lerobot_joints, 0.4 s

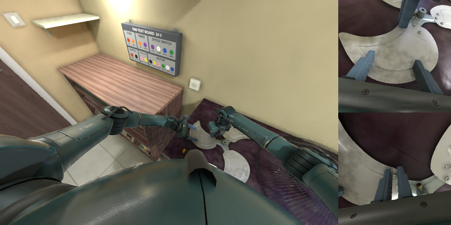R joints 49 25 -68 64 -123 76 17, 514 -183 770, 0 1 -100, 32 -95 -1, 11. L joints 58 9 -110 46 -9 29 -111, 504 -67 768, 12 -83 -55, -99 -14 0, 72. Torso joints 469. Base. Head 11 49. Camera 103 16 1395, 65 13 -75, 20 -98 0
{"right_j1.pos": 49.1, "right_j2.pos": 24.6, "right_j3.pos": -68.3, "right_j4.pos": 63.6, "right_j5.pos": -123.4, "right_j6.pos": 76.0, "right_j7.pos": 17.1, "right_grip.pos": 10, "left_j1.pos": 57.7, "left_j2.pos": 8.8, "left_j3.pos": -110.2, "left_j4.pos": 46.1, "left_j5.pos": -9.3, "left_j6.pos": 28.8, "left_j7.pos": -111.1, "left_grip.pos": 66, "t1.pos": 469.2, "forward.pos": 0.0, "left.pos": 0.0, "turn_left.pos": 0.0, "pan.pos": 11.5, "tilt.pos": 48.7}

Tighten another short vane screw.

{"right_j1.pos": 48.5, "right_j2.pos": 25.5, "right_j3.pos": -68.4, "right_j4.pos": 65.1, "right_j5.pos": -123.6, "right_j6.pos": 76.0, "right_j7.pos": 17.8, "right_grip.pos": 10, "left_j1.pos": 56.8, "left_j2.pos": 7.1, "left_j3.pos": -111.9, "left_j4.pos": 43.1, "left_j5.pos": -10.0, "left_j6.pos": 29.1, "left_j7.pos": -110.2, "left_grip.pos": 66, "t1.pos": 468.0, "forward.pos": 0.0, "left.pos": 0.0, "turn_left.pos": 0.0, "pan.pos": 11.5, "tilt.pos": 48.5}
